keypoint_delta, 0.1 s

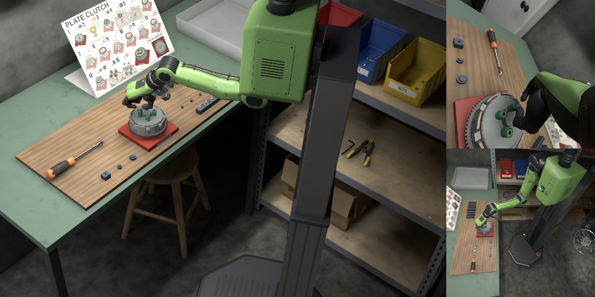R -232 1346 1607, 1 97 26, -100 1 1, 7, tips 18 31 106, 18 63 108, 6 43 74, -10 40 66. Base. Camera 2317, 3 69 73, 100 -4 0

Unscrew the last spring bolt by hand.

R499499504507502489498502493t500499500i501499500m500500500r500500500 B500500500
